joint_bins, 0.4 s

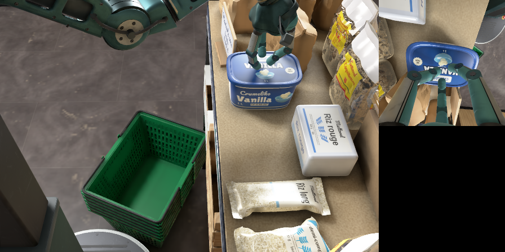R joints 65 42 70 -29 -83 -136, 269 -530 1087, 0 0 -100, 39 92 0, 23, tips 0 -11 153, 21 12 156, -21 12 156. Torso joints 845. Camera -433 -352 1684, 64 0 -76, -1 -100 -1

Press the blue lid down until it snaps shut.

128 126 122 127 135 132 8 128 128 128 123 125 126 134 124 126 128
